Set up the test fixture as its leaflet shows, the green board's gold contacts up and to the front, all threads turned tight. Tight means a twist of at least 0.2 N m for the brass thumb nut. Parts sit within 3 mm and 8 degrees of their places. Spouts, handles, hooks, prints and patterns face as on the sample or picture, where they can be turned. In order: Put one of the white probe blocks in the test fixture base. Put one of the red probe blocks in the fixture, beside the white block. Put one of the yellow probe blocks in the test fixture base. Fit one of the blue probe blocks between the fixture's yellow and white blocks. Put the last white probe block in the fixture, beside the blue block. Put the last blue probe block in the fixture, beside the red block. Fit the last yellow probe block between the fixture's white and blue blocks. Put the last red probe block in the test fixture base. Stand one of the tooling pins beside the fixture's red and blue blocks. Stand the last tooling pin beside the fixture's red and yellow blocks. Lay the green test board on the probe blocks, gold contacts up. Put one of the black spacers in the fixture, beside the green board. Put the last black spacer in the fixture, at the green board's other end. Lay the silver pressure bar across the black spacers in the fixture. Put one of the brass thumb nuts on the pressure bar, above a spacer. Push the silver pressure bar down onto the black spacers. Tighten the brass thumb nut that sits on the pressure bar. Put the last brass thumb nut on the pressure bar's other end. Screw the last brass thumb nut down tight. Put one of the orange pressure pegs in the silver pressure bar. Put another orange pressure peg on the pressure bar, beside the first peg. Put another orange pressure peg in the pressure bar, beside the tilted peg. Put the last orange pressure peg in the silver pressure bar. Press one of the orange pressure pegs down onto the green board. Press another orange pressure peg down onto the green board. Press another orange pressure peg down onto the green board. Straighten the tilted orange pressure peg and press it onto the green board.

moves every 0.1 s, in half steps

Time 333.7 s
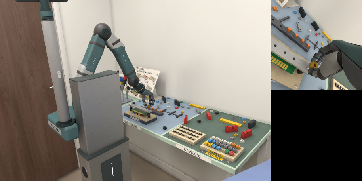C517 R516635586506600495581498558017t516529625i524561626m506562626e454506548

R498522499
R500520500500500500500
R500518500
R500510500
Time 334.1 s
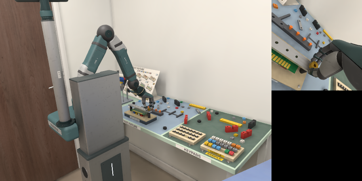C517 R516640586506600495581498558017t516529625i524561626m506562626e458508550

hold
hold
R500500500
Rt500507498i499497499m500496499
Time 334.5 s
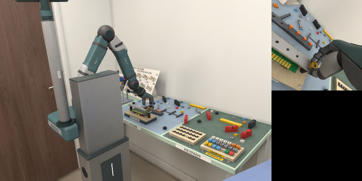C517 R515640586506600495581498558017t516529625i524561626m506562626e458508550

Rt500502500i500499500m500499500
Rt500499500i500501500m500501500
Rt500497500i500503500m500503500
Rt500495500i500505500m500505500
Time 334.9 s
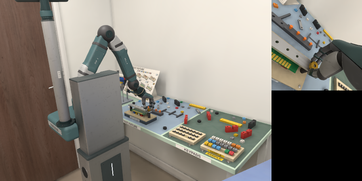C517 R515640586506600495581498558022t516526625i524563626m506565626e458508550

Rt500488499i500515499m500513499
Rt500492500i500512500m500510500
Rm500506500
Rt499500500m500501500
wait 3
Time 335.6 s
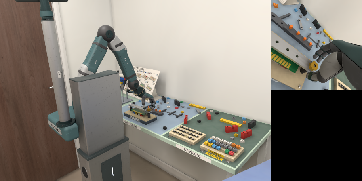C517 R515640586506600495581498558042t515518624i524576626m506575626e458508550

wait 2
R499500502
R492500509502498501500
R481500521502496501500
R468502537502494504500
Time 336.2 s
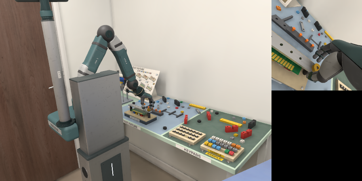C517 R513640589505600496580498560042t515518624i524576626m506575626e458508551

R459502547504492505500
R452502554504490505500
R451502556504490505500
R455504549504490505500
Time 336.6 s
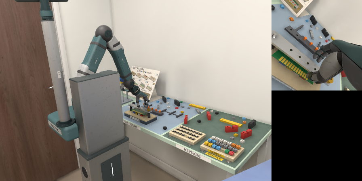C517 R503641600502600499576500565042t515518624i524576626m506575626e455508555

R463508541502492504500
R478514526
R489516512
R497512505502500501500
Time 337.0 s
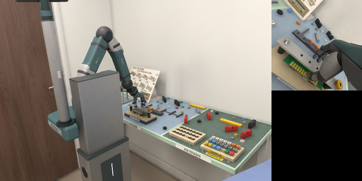C517 R499643604500600500574500567042t515518624i524576626m506575626e455509559

hold
hold
hold
Rt500505500i500494500m500494500
hold
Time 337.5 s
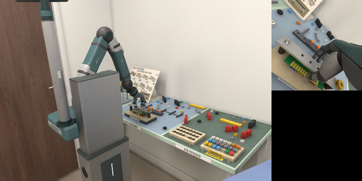C517 R499644605500600500574500567037t515520624i524573626m506572626e455510559

Rt500505500i500494500m500494500
Rt500504500i499493500m500494500
Rt500504500i500494500m500494500
Rt500504500i500493500m500499500
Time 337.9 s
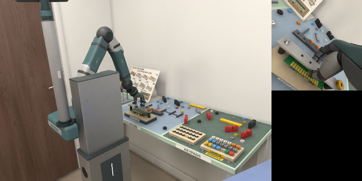C517 R499644605500600500574500567027t515524625i524566626m506566626e455510559

Rt500503499i500498499m500498499
Rt501509498i499496498m500496498
Rt501513497i499494498m500494498
Rt501514497m500494498
Ri499493498m500493498
Ri499492498
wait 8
R502500501
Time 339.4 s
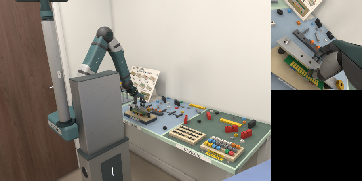C517 R499644605500600500574500567025t515525624i524565626m507565626e455510559

R502502501500500500500
hold
R500502500
hold
hold
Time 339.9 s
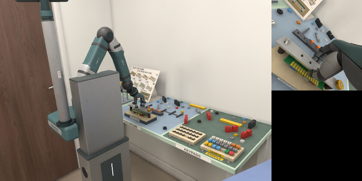C517 R499644605500600500574500567025t515525624i524565626m507565626e456510560

hold
R500502500
R500504500
R500506500
R500506500
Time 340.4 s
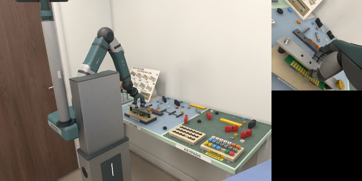C517 R500645605500600500574500567025t515525624i524565626m507565626e456511560

Rt502514496i498493498
hold
hold
Rt501507499i500496499m500497499
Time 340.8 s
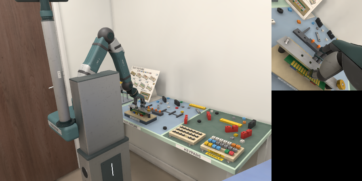C517 R500646605500600500574500567025t515525624i524565626m507565626e457511561

Rt500500501i501500500m500499500
Rt500498500i500502500m500502500
Rt500497500i500504500m500505500
Rt500491499i500512499m500512499
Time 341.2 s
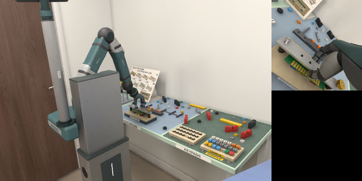C517 R500646605500600500574500567030t515522625i524567626m507567626e456511560

Rt500492500i500510500
Rt500497500i500506500m500506500
hold
hold
hold
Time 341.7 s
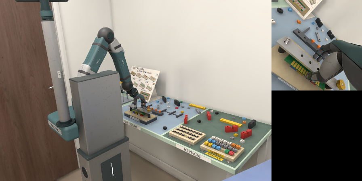C517 R500646605500600500574500567045t515517624i524577625m507577626e456511560

R501492498m499499500
R502480497
R513476484500506500500
R532484463500512500500
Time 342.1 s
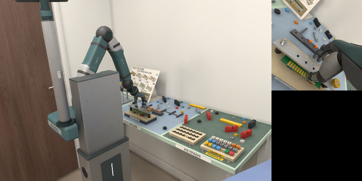C517 R501642602500600500576500565044t515517624i524577625m506576625e455509558

R549494448500518500500
R557498439500520500500
R552502443500518500500
R542502451500516500500
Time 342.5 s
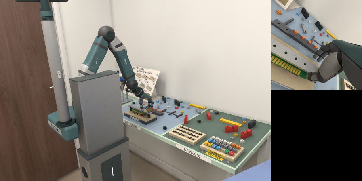C517 R512642591500600500584500554044t515517624i524577625m506576625e458509553

R532502463500512500500
R523500472498508499500
R517500482
hold
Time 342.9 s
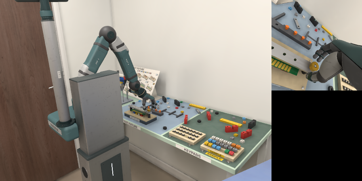C517 R516642586500600500587500550044t515517624i524577625m506576625e460509551

hold
hold
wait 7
R507500504
R512500511
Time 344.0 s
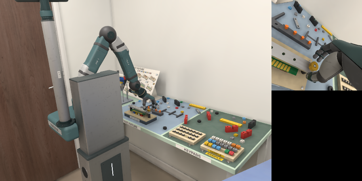C517 R517642587500600500587500550044t515517624i524577625m506576625e461510551

R509500526500496500500
R504500537500494500500
R514498536t500503500
R530498527
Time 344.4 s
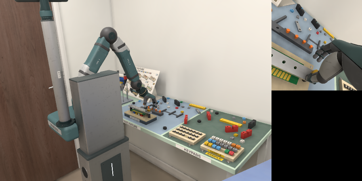C517 R519642592500600500585500552049t515513625i524577625m506576625e462511553

R541498508500502500500t500507500
R540500486500506500500t498508499
R525500469501508498500t494507499
R506500458500508500500t492502499
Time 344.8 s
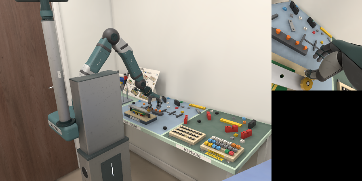C517 R526642591500600500587500549038t520523624i524577625m506576625e465512553

R482500462500506500500t492497500
R467502473t494494500
R459502492500496500500t497492501
R461502512500492500500t501491501
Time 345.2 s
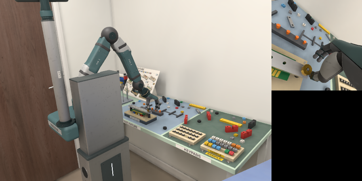C517 R523642586500600500589500546038t510523623i524577625m506576625e463510550

R475500531500490500500t504493501
R492500541500490500500t506496501
R513500538t507500501
R530500527t507504500
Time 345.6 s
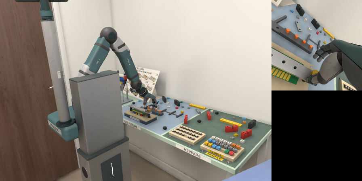C517 R519642592500600500585500553052t513509625i524577625m506576625e462511553

R541500508500504500500t504508500
R539500488500508500500t501510500
R527498470501508498500t496509500
R508500459500508500500t492506499
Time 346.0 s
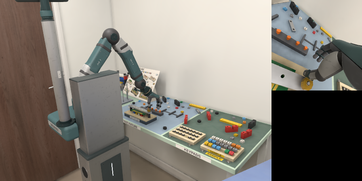C517 R526642591500600500587500549040t524521624i524577625m506576625e465512553

R483502460500506500500t490500500
R466502472t491495500
R457502493498496499500t494491501
R459502511498492499500t498488501
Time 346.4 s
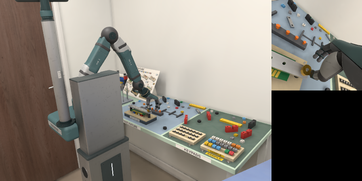C517 R523642586500600500589500546035t512526623i524577625m506576625e463510550

R473502530500490500500t503489501
R492500541500492500500t507493501
R513500538500494500500t508499501
R530500527500498500500t507503501
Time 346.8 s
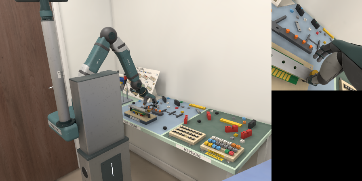C517 R519642592500600500585500553053t513508624i524577625m506576625e462511553

R541500508500504500500t505507500
R541500489500508500500t501510500
R527500470500510500500t496510499
R510500459500508500500t490510499
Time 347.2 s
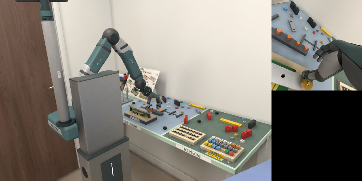C517 R526642592500600500587500549047t527514624i524577625m506576625e465513553

R485500461500504500500t488503500
R466502472t490496500
R457502493500496500500t494493501
R458502513500492500500t498490501
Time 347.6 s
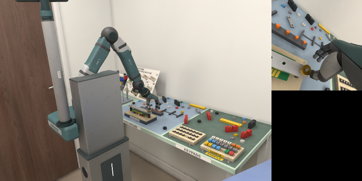C517 R522642586500600500588500547037t510525623i524577625m506576625e463510550

R473502530500490500500t502491501
R492500541500490500500t507494501
R513500538t509499501
R532500528t508503501
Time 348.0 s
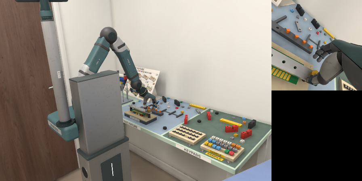C517 R518642592500600499585500552051t511510624i524577625m506576625e462511553

R541500508500504500500t505507500
R539498488500508500500t501510500
R527498470501508498500t496510500
R508500459501508498500t493507500
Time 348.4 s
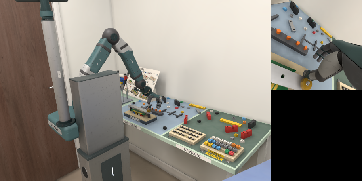C517 R526642592500600500587500549044t524517624i524577625m506576625e464512553

R485502461t491501500
R469502470500502500500t491496500
R473502482t493491501
Rt497488501
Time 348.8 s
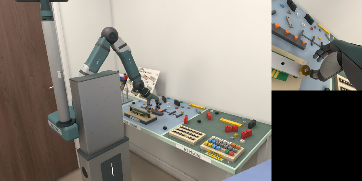C517 R523642585500600500589500546037t512524624i524577625m506576625e463511550

Rt500490501
Rt501493500
R497500501t503499500
R484500509500496500500t503502500
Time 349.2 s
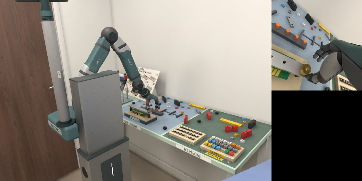C517 R522642585500600500589500546047t512515624i524577625m506576625e463511550

R473502518500492500500
R477502528500490500500
R488500533500492500500t504503500
R505500532500494500500t504504500
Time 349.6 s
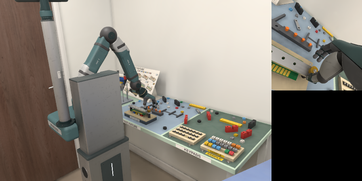C517 R518642590500600500586500551047t514515625i524577625m506576625e461510552

R517498528
R526500519t501505500
R529500510500502500500
R529500496500504500500t497504499
